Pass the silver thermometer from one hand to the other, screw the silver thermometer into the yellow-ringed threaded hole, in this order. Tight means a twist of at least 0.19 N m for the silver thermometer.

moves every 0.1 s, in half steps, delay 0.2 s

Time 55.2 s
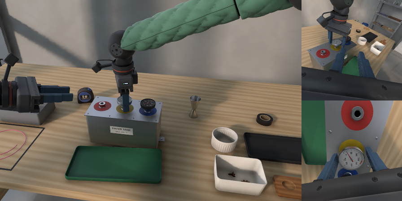C533 R478624432500600500471500596064e588517389 L446591396586526545546500411030e402600247

R502498496500384500500
R502496496500382500500
R499496496500384500500
R500494497501382502500
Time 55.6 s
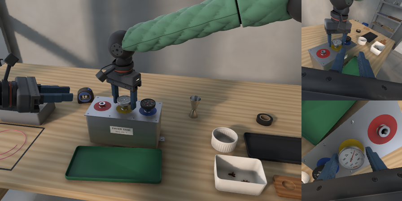C533 R478625432500600500411500545064e592525393 L446591396586526545546500411030e402600247

R500496497501382502500
R502496499500382500500
R500498497502380499500e489546518
R499498496500382500500
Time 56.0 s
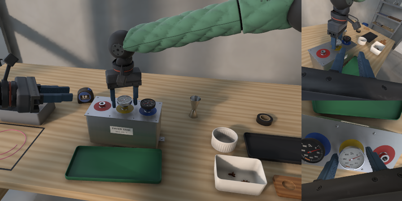C533 R478624432499600500407499463064e596531396 L445591396586526545546500411030e402600247

R500496497500384500500
R502496499501382502500
R500496497501382502500
R502498496500382500500e486536512
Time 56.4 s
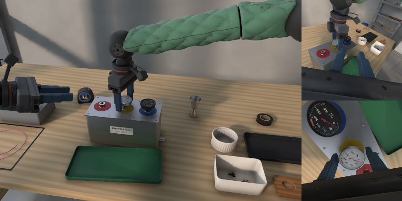C533 R478624432500600499465499406064e598538399 L445591396586526545546500411030e402600247

R500496497502382499500
R500496497503382500500
R500496497501382502500e487532509
R500494497500382500500
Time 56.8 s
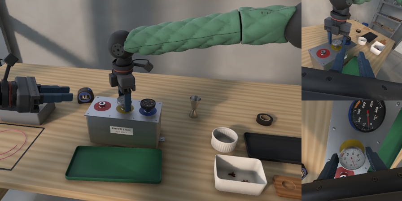C533 R478625432500600500546500411064e599542401 L445591396586526545546500411030e402600247

R500498497500384500500
R500496497501382502500e484528509
R502496496501382502500
R502496496502382499500
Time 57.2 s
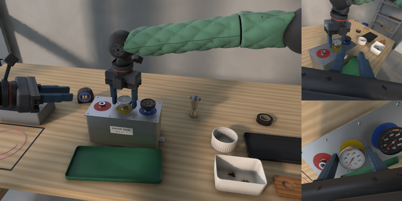C533 R477625432500600499597500475064e600546402 L445591396586526545546500411030e402600247

R500496497502382499500
R500496497501386502500e477502501
R500496497501392502500e472472492
R499494496500404500460e468460488
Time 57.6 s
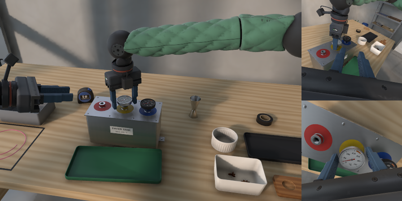C533 R478625432500600500584500555064e600549403 L445591396586526545546500411030e402600247

R500494497500444500460
R502496499500480500460
R502498499500498500460
R500496497500500500490
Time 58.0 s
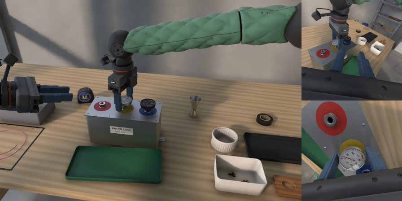C533 R478624432500600500543500590053e599542401 L445591396586526545546500411030e402600247

R500496497500500500490
R500496497500500500490
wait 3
R500496497500542500500
R500498497500584500500
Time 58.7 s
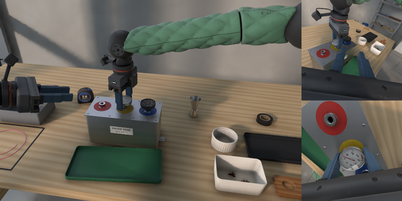C533 R478624432500600500542500591052e599542401 L445591396586526545546500411030e402600247

R500498497500610500500
R500498497500614500500
R500498497500616500500
R500498497500618500500
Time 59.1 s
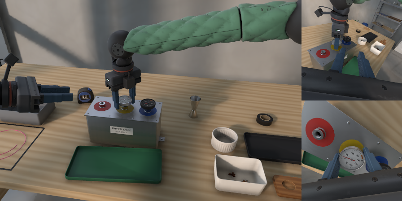C533 R478624432500600500585500552052e598539400 L446591396586526545546500411030e402600247

R500498497500618500500
R500498497498618501500
R500498497498618501500
R500498497498620501500
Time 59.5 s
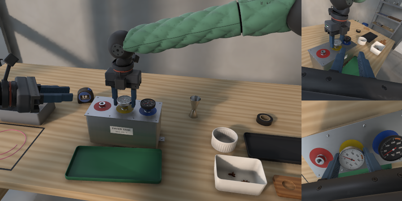C533 R478625432500600500598500483052e596534397 L445591396586526545546500411030e402600247

R500498497498620501500
R500498497498618501500
R500498497500618500500
R500498497500620500500
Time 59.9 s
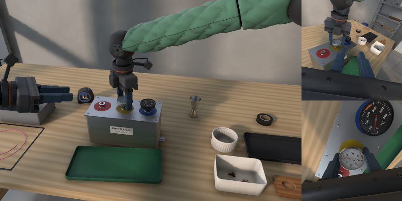C533 R478625432500600500544500410052e593527395 L445591396586526545546500411030e402600247

R497498497498618501500
R499498498498616501500
R499498498498616501500e452476481
R499498498498610501500
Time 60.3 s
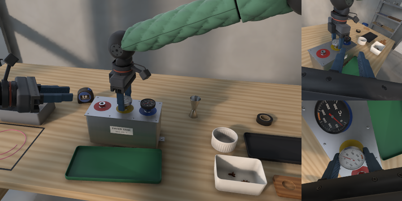C533 R478625432500600500461500408052e589520391 L446591396586526545546500411030e402600247

R499498498498586501500
R499498498498560501500
R499498498498542501500
R499498498498538501500e478514505
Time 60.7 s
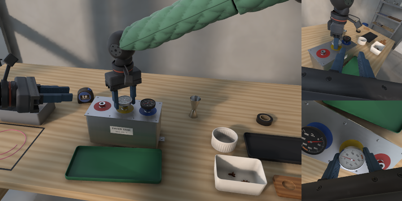C533 R478625432500600500411500454052e584513386 L445591396586526545546500411030e402600247

R499498498498538501500e484520509
R499498498498540501500e485522510
R499498498498564501500e485522510
R499498498498596501500e483520511
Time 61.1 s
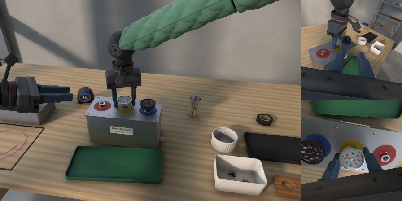C533 R478625432500600500402500480052e582511384 L445591396586526545546500411030e402600247

R499498498498614501500e483520511
R499498498498616501500e485520510
R499498498498618501500e485522510
R500498497500616500500e485522510
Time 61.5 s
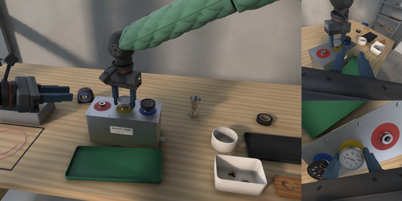C533 R478625432500600500411500545052e582511385 L445591396586526545546500411030e402600247

R500498497500586500500e489526515
R500498497500556500500e494532518
R502498499500536500500e496534520
R502498499500532500500e496534520
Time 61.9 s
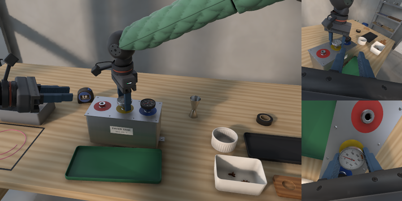C533 R478625432500600500461500592052e583512385 L445591396586526545546500411030e402600247

R500498497500530500500e496534520
R500498497500528500512e493534519
R500498497500520500500
R500498497500506500500
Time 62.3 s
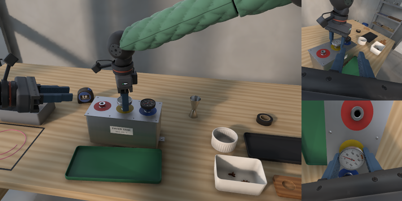C533 R478625432500600500482500598052e585515387 L445591396586526545546500411030e402600247

R500498497500464500500
R500496497501422502500
R502496499501396502500
R503496497500386500500
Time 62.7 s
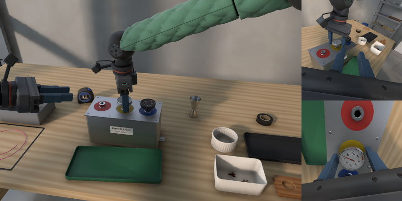C533 R477625432500600500472500596064e587517389 L445591396586526545546500411030e402600247

R500496497500384500500
R500494497500382500500
R499496496500384500500
R500496497500382500500
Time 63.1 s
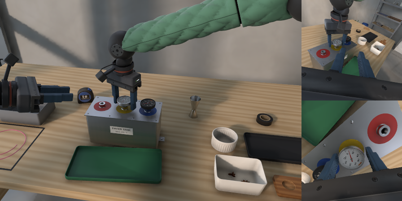C533 R478625432500600500412500547064e592524393 L446591396586526545546500411030e402600247

R500496497500382500500e496550520
R500496497501382502500
R502498496501382502500
R500496497500384500500
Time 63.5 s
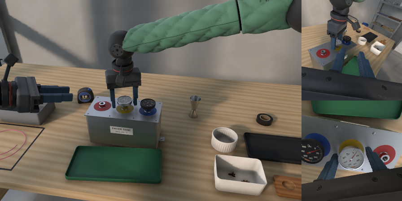C533 R478625432500600500406500465064e595532397 L445591396586526545546500411030e402600247

R500496497502384499500
R500496497502382499500
R500496497501380502500e490540513
R500498497500382500500
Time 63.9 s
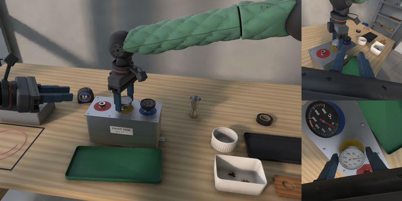C533 R478625432500600500463500407064e597537399 L445591396586526545546500411030e402600247

R503498497500382500500
R500496497500382500500
R500496497501384502500e488532510
R499494496501382502500
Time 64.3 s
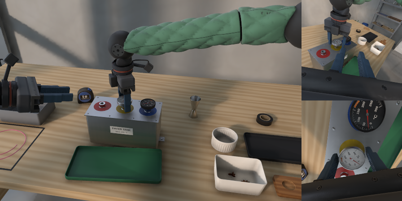C533 R478625432500600499544500410064e599542401 L445591396586526545546500411030e402600247

R502496496501382502500
R500498497502384499500e482530507
R500496497502384499500
R500498497500384500500
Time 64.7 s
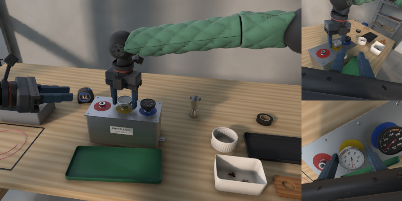C533 R478625432499600499596500473064e600546402 L445591396586526545546500411030e402600247

R500494497501384502500e483506501
R500496497501384502500
R499494496501388502500e474478494
R500496497500402500460e467462489
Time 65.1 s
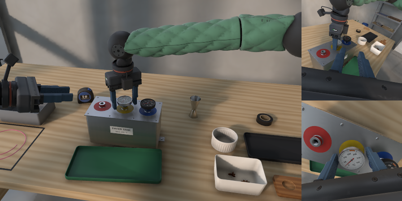C533 R478625432500600500585500553064e601549402 L445591396586526545546500411030e402600247

R500494497500436500460
R502496496500476500460
R503496497500496500490
R503496497500502500490
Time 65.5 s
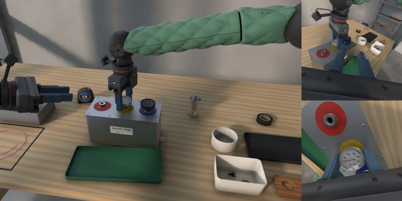C533 R477625432500600499542501591052e599542401 L445591396586526545546500411030e402600247

R502496496500502500490
hold
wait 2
R502498496500542500500
R502498496500584500500
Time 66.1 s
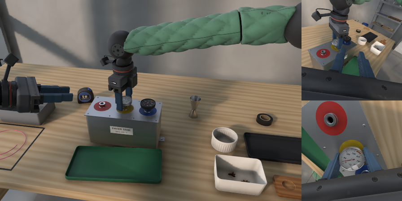C533 R477625432500600500542500591052e599542401 L445591396586526545546500411030e402600247

R502498496500610500500
R502498496500616500500
R502498496500620500500
R502498496500614500500
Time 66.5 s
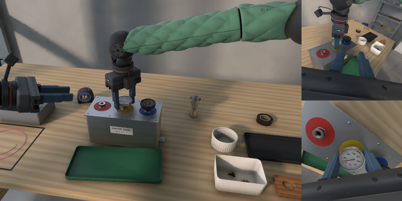C533 R478625432500600500585500553052e598539400 L446591396586526545546500411030e402600247

R502498496500590500500
R502498496500560500500
R500498497500544500500
R499498496498542501500
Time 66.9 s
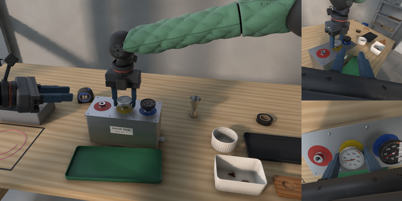C533 R478625432500600500599500487052e596534398 L445591396586526545546500411030e402600247

R499498496498540501500
R499498496500546500500
R499498496500570500500
R499498496498600501500
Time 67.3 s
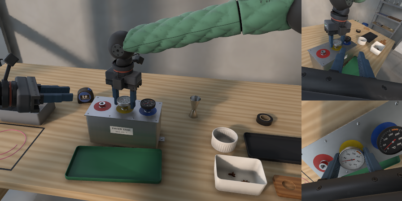C533 R478625432500600500591500459052e595532397 L446591396586526545546500411030e402600247

R499498496498616501500
R499498496498620501500
R499498496500616500500
R497498497500616500500
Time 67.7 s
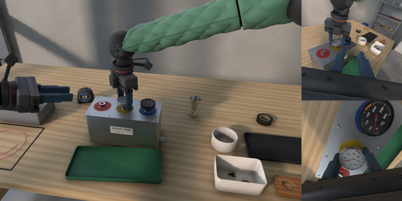C533 R478625432500600500543500410052e593527395 L445591396586526545546500411030e402600247

R497498497498618501500
R499498498498620501500
R499498498498618501500e451474479
R499498498498620501500
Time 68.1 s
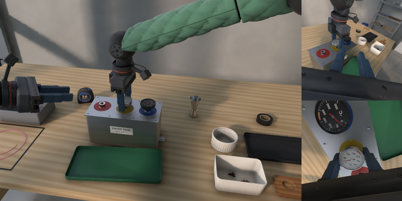C533 R478625432500600500463500407052e589520391 L445591396586526545546500411030e402600247

R499498498498618501500e452484483
R499498498498618501500e466500495
R499498498498620501500e477514504
R499498498498618501500e482520510
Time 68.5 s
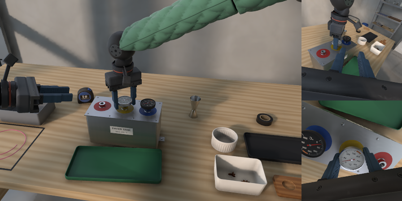C533 R478625432500600500406500465052e583512385 L445591396586526545546500411030e402601247

R499498498498618501500e483522511
R499498498498618501500e483522511
R500498500498620501500e485522510
R502498499498616501500e486522512
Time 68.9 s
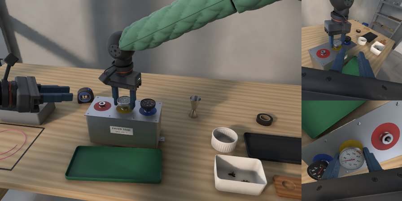C533 R478625432500600500411500547052e582511385 L445591396586526545546500411030e402600247

R502498499500608500500e500538524
R502498499500596500512e511554535
R502498499500560500500e505548527
R502498499501518502500
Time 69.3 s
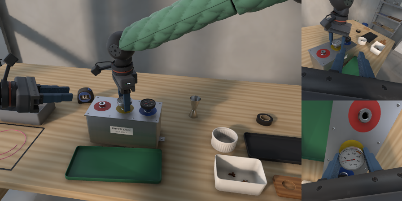C533 R478625432500600500471500596052e583513386 L445591396586526545546500411030e402600247

R499498496501464502500
R498494494500418500500
R500496497500392500500
R502498499500388500500
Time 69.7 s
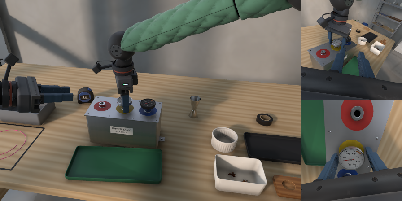C533 R478625432500600500470500596064e587517389 L446591396586526545546500411030e402600247

R502498499500384500500
R502496496500382500500
R502496496500382500500
R500494497500382500500
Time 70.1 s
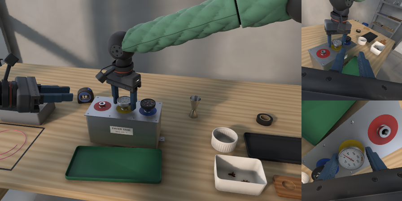C533 R478625432500600500410500544064e592525393 L446591396586526545546500411030e402600247

R500496497500384500500
R500496497500382500500
R500498497501384502500
R500496497501384502500e490542516
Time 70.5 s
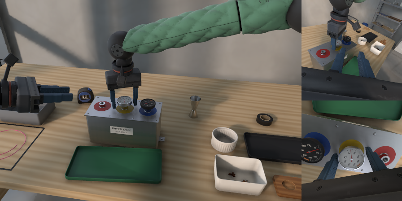C533 R478625432500600500407500463064e595532397 L445591396586526545546500411030e402600247

R500496497500382500500
R500498497502382499500
R499496496501384502500e486536512
R502496496500382500500
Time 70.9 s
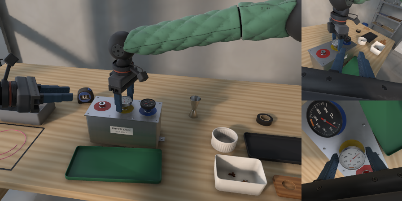C533 R478625432500600499465499406064e598538399 L445591396586526545546500411030e402600247

R503496497500382500500
R500496497501384502500e485532510
R500496497501382502500
R500496497503380500500
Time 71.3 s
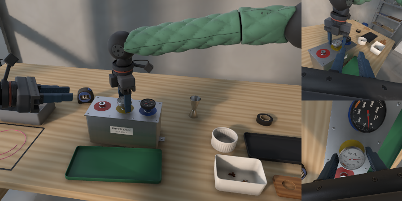C533 R478625432500600499546500411064e599542401 L445591396586526545546500411030e402601247

R500496497502382499500e484530509
R499496496500382500500
R500496497500382500500
R500498497501384502500
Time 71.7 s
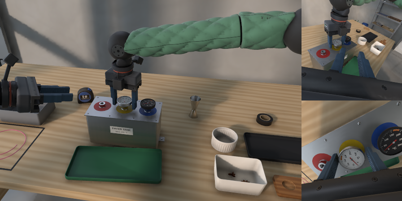C533 R478625432500600500597500475064e600546402 L445591396586526545546500411030e402601247

R500496497501382502500e481510503
R500496497501384502500e479500500
R500494497502388499500e469474492
R500494497502404499460e467464489
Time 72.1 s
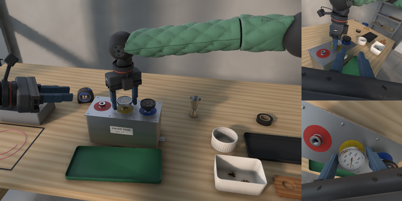C533 R478625432500600499584501555064e601549403 L445591396586526545546500411030e402600247

R500494497500442500460
R502496496500478500460
R503496497500498500490
R502496496500502500490
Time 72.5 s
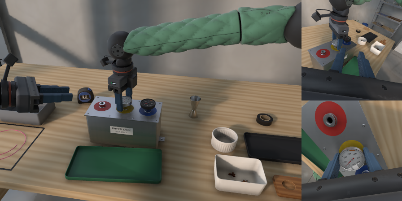C533 R477625432500600500542500591052e599542401 L445591396586526545546500411030e402600247

R502496496500502500490
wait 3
R502498496500542500500
R502498496500584500500
R502498496500610500500
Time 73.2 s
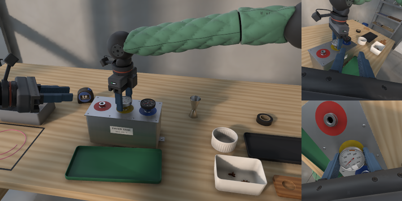C533 R477625432500600500542500591052e599542401 L445591396586526545546500411030e402600247

R502498496500616500500
R502498496500618500500
R502498496500618500500
R502498496500618500500
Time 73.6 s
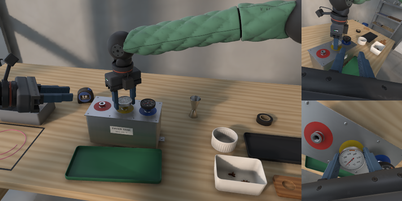C533 R478625432500600500590500544052e597538399 L445591396586526545546500411030e402600247

R502498496498620501500
R499498496498620501500
R499498496500618500500
R499498496500616500500
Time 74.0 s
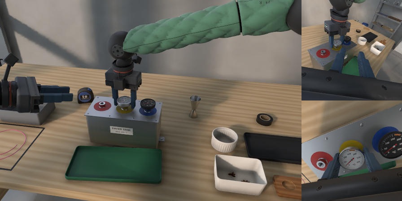C533 R478625432500600500593500463052e595532397 L445591396586526545546500411030e402600247

R499498496500620500500
R499498496500618500500
R497498497500618500500
R497498497500618500500
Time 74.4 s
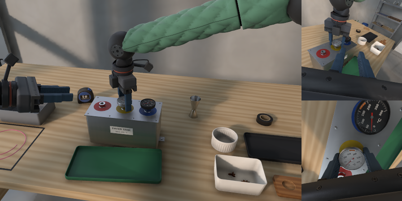C533 R478625432500600500534500406052e592526394 L446591396586526545546500411030e402600247

R499498498498616501500e453476482
R499498498498616501500
R499498498498616501500
R499498498498616501500e456488485
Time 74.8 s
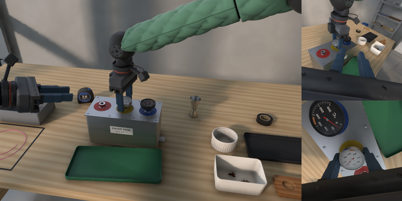C533 R478625432500600500452500412052e587518389 L445591396586526545546500411030e402601247

R499498498498618501500e466502495
R499498498498618501500e477514504
R499498498498616501500e482520510
R500498500500618500500e483520511
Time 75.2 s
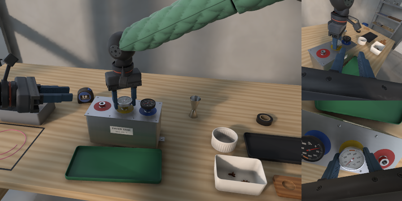C533 R478625432500600500403500476052e582512385 L445591396586526545546500411030e402601247

R500498500500618500500e483522511
R500498500500616500500e482520510
R500498500500618500500e485522510
R502498499500608500500e497538521
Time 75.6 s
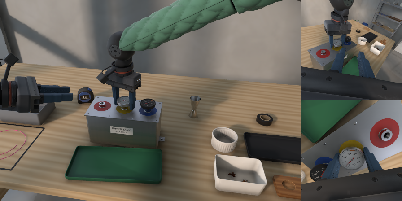C533 R478625432500600500417500555052e582512385 L445591396586526545546500411030e402600247

R502498499500592500512e509552532
R502498499500558500500e505546527
R502498499500520500500
R500498497500472500500
